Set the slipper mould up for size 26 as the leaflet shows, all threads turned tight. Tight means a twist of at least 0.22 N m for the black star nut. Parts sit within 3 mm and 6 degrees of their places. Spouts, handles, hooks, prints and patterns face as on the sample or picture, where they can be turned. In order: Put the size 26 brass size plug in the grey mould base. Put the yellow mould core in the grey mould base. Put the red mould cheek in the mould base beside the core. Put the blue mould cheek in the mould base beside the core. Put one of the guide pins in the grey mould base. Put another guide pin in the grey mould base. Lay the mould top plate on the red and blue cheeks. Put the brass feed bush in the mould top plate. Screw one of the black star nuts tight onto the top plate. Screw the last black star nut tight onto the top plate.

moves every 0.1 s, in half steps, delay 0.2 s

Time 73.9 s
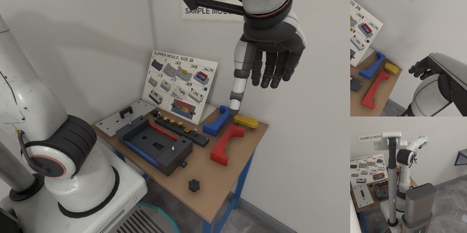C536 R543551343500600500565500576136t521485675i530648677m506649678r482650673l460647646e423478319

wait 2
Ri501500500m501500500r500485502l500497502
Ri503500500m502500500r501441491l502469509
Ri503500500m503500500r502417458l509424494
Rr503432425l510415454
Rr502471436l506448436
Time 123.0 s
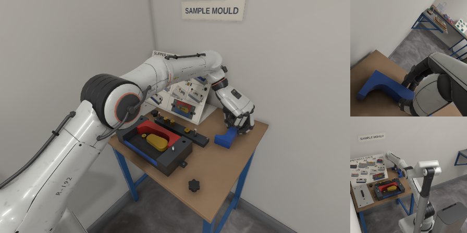C536 R558618387500600500577499436026t521541677i535588679m509590678r486559581l469559574e464542325

R493430496503504499500
R478414493502512501500
R462412489500518500500
R441422485500528500500
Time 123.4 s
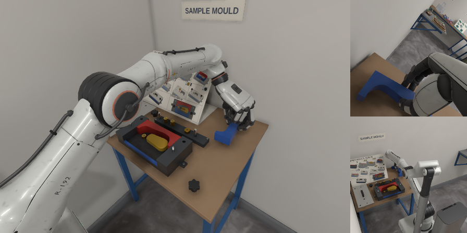C536 R557610387500600500576500436027t521541676i535588679m510590678r486560579l469559572e463540324

R422436480500536500500
R406456479499544502500
R397470475499548502500
R393486473498550503500
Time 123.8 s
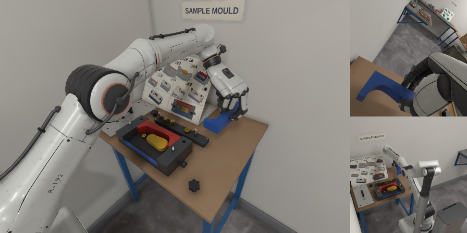C536 R547596385501600501565500424026t521541676i535588679m510590678r486560579l469559572e459535323

R392492472498552503500
R389496473498554503500
R390496471498552503500
R388498470498552503500
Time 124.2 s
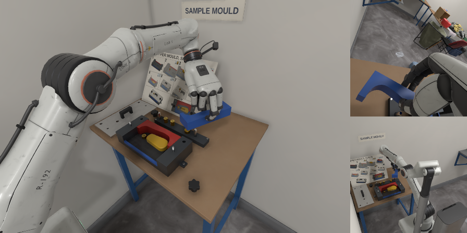C536 R522591380501600501529501404026t521541676i535588679m510590678r486560579l469559572e452529322

R389498468498554503500
R388498470499554504500
R388498470499554504500
R389498468499552504500
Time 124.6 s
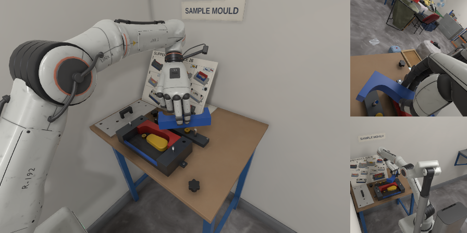C536 R499591375502600501490501400026t521541676i535588679m510590678r486560579l469559572e445522318

R394498471499550504500
R402496474499546504500
R414498477499542504500
R435512482499532504500t505532489r500501500
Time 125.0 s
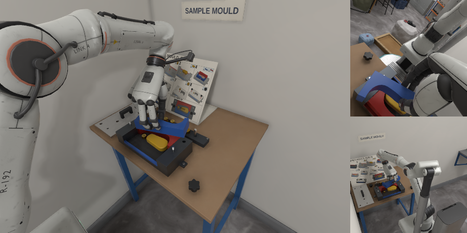C536 R475592370502600501453501412026t521541676i535588679m510590678r486560579l469559572e439513310

R457526486499522504500
R477530492
R492522495501504503500
R498510496
